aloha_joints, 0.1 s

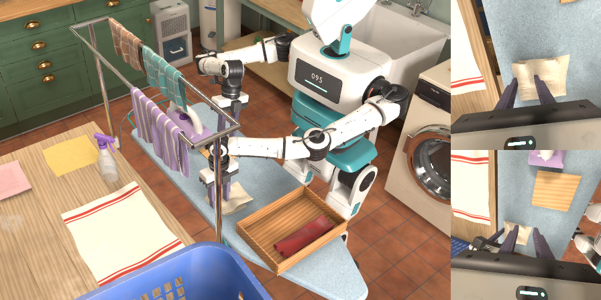R joints 75 38 -58 116 -102 105 164, 446 -132 1043, 22 12 -97, -98 7 -21, 39. L joints 78 -8 -79 40 -107 88 132, 571 -26 894, 1 -1 -100, -100 8 -1, 45. Torso joints 398. Base. Camera 1276 843 2102, -49 -58 -66, -76 65 -1
[1.366, -0.136, -1.381, 0.692, -1.868, 1.543, 2.299, 0.35, 1.306, 0.663, -1.012, 2.026, -1.776, 1.833, 2.869, 0.31, 0.398, 0.000, 0.000, 0.000]

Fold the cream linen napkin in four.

[1.370, -0.142, -1.381, 0.683, -1.866, 1.548, 2.295, 0.36, 1.306, 0.663, -1.012, 2.026, -1.775, 1.833, 2.869, 0.31, 0.398, 0.000, 0.000, 0.000]
